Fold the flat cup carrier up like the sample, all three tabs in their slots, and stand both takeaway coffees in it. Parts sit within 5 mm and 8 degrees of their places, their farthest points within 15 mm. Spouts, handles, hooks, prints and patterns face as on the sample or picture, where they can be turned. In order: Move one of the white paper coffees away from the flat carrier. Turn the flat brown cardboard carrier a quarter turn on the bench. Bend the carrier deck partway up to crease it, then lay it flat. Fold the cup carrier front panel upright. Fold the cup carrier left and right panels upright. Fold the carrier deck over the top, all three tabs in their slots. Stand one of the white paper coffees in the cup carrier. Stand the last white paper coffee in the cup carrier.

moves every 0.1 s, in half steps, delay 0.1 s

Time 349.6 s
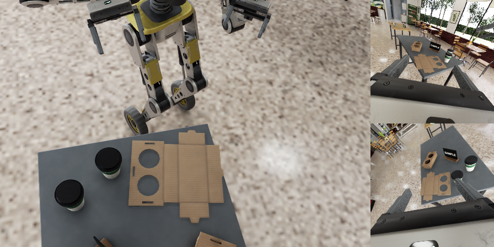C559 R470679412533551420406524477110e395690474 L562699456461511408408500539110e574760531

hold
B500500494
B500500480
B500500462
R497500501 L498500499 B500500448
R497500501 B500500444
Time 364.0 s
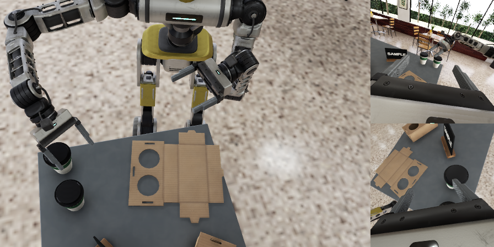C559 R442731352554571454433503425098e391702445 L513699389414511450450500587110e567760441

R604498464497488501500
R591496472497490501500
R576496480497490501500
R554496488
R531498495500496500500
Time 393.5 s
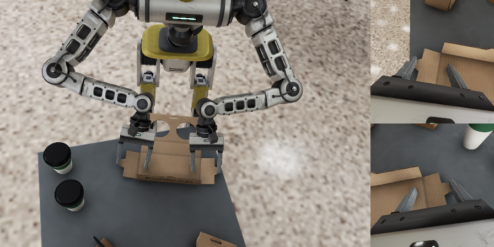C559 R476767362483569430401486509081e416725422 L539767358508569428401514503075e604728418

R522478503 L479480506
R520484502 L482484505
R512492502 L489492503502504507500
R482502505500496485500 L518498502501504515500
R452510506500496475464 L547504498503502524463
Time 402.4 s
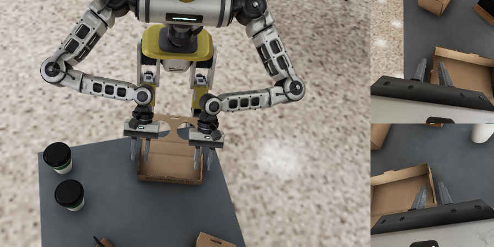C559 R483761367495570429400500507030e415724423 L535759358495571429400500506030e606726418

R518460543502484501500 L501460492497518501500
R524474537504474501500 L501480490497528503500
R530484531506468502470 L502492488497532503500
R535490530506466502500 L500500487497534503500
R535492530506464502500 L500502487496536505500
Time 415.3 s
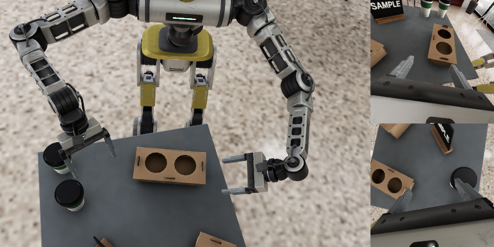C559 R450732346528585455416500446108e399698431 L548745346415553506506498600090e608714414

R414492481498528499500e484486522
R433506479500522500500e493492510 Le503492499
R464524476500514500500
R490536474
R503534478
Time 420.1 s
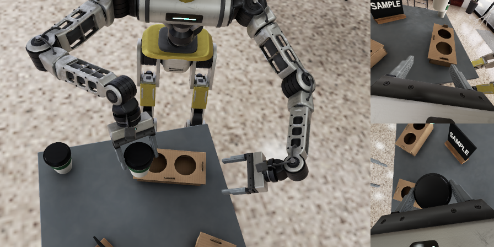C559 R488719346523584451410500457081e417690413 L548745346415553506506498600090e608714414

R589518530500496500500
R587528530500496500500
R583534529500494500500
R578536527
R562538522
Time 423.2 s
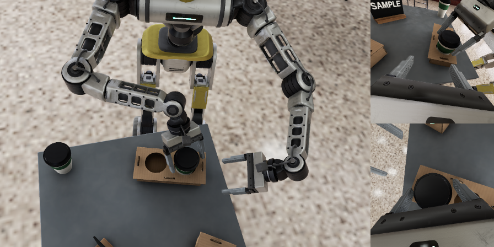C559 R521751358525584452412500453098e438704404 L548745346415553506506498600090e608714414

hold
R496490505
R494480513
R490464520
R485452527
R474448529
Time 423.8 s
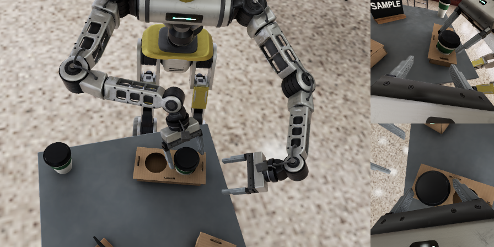C559 R520747361526584452412500452098e436702405 L548745346415553506506498600090e608714414

R461454530500502500500
R440464523498504499500e442478524
R423478517496506499510e426484535
R408488513494508498500
R400494512494510498500
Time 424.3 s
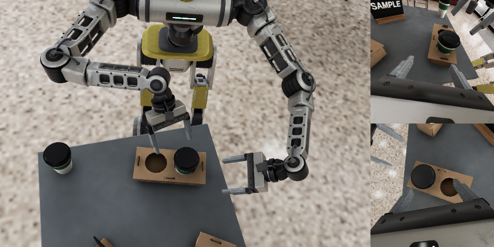C559 R507736367525583450411499455108e423696410 L548745346415553506506498600090e608713414

R396496511494510498500
R396496511494508498500
R398496512496508499500
R398494512496510499500
R396494511494510498500
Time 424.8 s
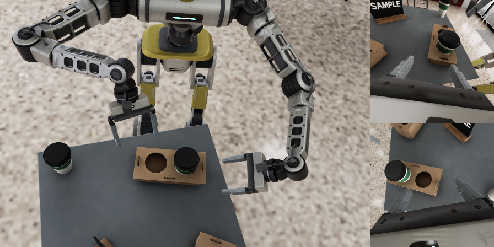C559 R479734371522580444407499463108e400697429 L548745346415553506506498600090e608713414

R396494511494508498500
R396496511494508498500
R396496511494510498500
R396494511494510498500
R396494511494508498500
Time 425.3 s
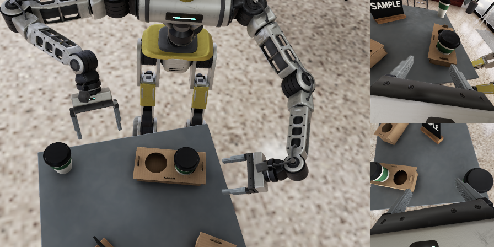C559 R450733374519576437404499471108e387695456 L548745346415553506506498600090e608713414

R396496511494508498500
R400496510496510499500
R413502502496508499500e498496552
R433512491496506499500e500502527
R463524478e499504497
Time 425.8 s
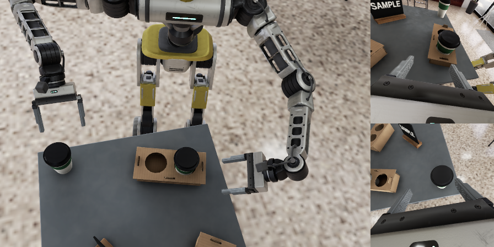C559 R424732376515572433402500478108e384692478 L548745346415553506506498600090e608714414

R486532470e500504475
R500530473e498506472
R504522480
R501510490
hold
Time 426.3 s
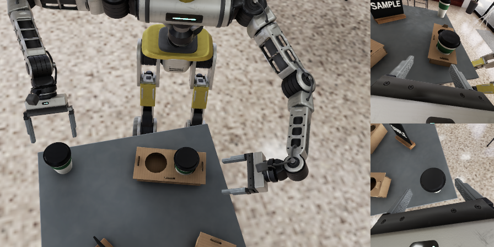C559 R419738369514572432402500480108e384693474 L548745346415553506506498600090e608714414

hold
hold
R502506494
R502514486
R505526477
R506534468
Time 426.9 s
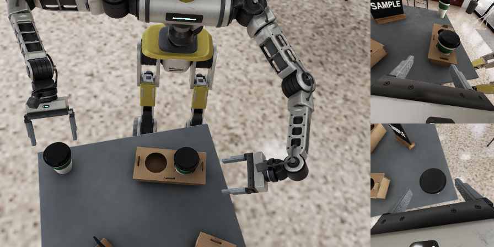C559 R419740368514572432402500480108e384694472 L548745346415553506506498600090e608714414

R507538464
R507536464
R505528472
R504518482
R502508492
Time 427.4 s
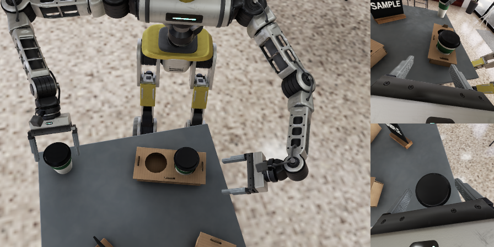C559 R421749359514572432402500480108e385697462 L548745346415553506506498600090e608714414

hold
hold
R498500499500502500487
hold
R500500500
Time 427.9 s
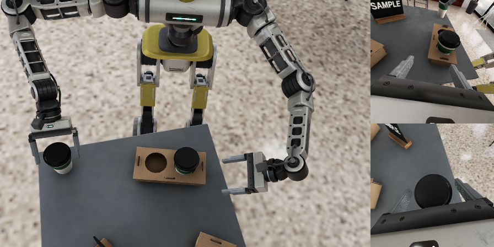C559 R421751358514572432402500480096e386697461 L548745346415553506506498600090e608714414

hold
R500500500500500500484
hold
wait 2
R500490500
R502478501
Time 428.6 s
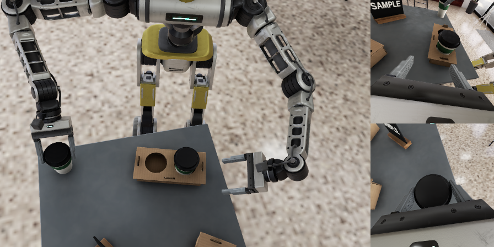C559 R421751358513572432402500481081e386697461 L548745346415553506506498600090e608714414

R509464492498496499500
R518456483498492499500
R536458465500484500500e509496459
R554466448500476500500e516496438
R571474443500470500500
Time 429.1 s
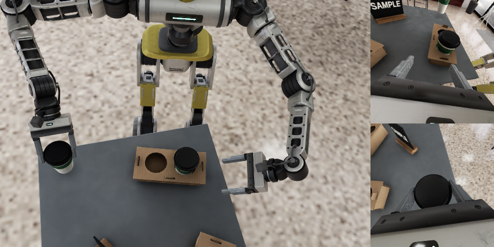C559 R425742354518572433403500474081e386696457 L548745346415553506506498600090e608714414

R583478449500468500500
R595478465500466500500
R602478482500466500500
R605478494498468499500
R608480503498468499500
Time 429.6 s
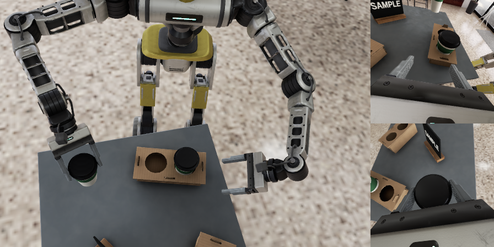C559 R449735343537572441415500447081e394697439 L548745346415553506506498600090e608714414

R606482515500470500500e529494457
R603482526500472500500e527490462
R601482538500474500500
R599486546500476500500
R594488549500478500500
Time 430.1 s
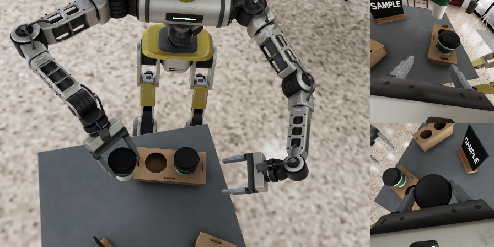C559 R477730348552572454433500425081e401696428 L548745346415553506506498600090e608714414

R588492547500480500500
R571500540500484500500
R550512528501488498500
R527518515
R509518505500498500500
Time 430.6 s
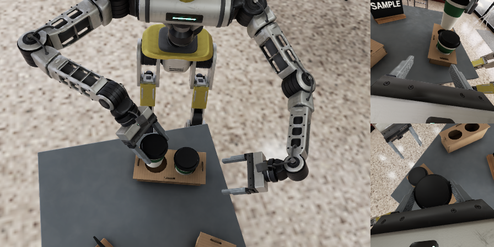C559 R498730359559572463447500415081e407696421 L548745346415553506506498600090e608714414

R502510501
hold
R500500500
hold
hold
R499506502
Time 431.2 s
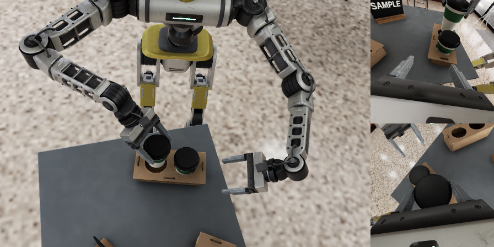C559 R500732360559572463447500415081e408698421 L548745346415553506506498600090e608714414

R497514501
R498526499
R498534499
R500540500e499512502
R500542500e499512502
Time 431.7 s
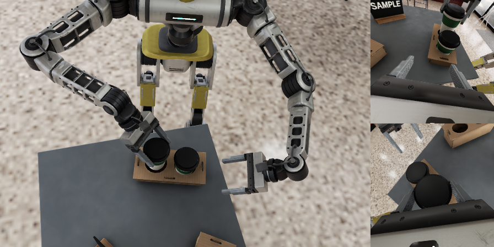C559 R499739360559572463447500415081e407700421 L548745346415553506506498600090e608714414

R500540500e502514501
R500536500e502514501
R500530500
R499522502
R500514500
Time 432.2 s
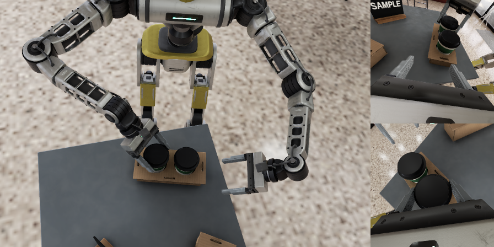C559 R499749360559572463447500415081e408703422 L548745346415553506506498600090e608714414

R500508500
R500504500
hold
hold
R500504500500500500517
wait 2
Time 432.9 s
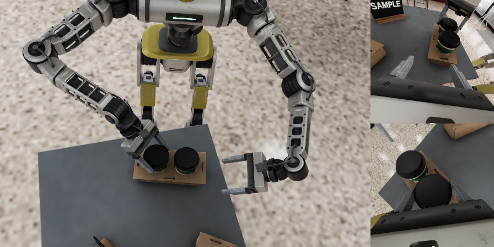C559 R499750360559572463447500415093e408704422 L548745346415553506506498600090e608714414

hold
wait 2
R492494504
R487484508
R477470514
R469462519
